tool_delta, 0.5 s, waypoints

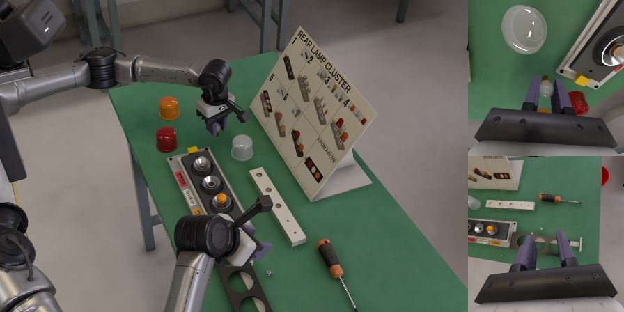R 52 918 686, 57 70 43, 61 0 -79, 36. L -37 1078 1212, 0 100 0, -79 0 -62, 22. Base. Camera 1979, 1 70 71, 100 -1 0

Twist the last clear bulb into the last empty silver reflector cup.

R500500500500500500500 L594582496500500500490 B500500500
